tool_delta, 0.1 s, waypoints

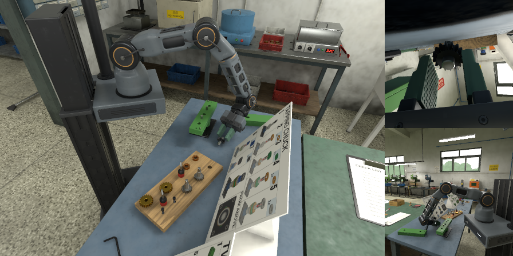R 142 613 709, -54 51 -66, 77 0 -64, 30. Base. Camera 645, 1 63 78, 100 -1 0

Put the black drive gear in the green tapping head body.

R502500503501501500500 B500500500
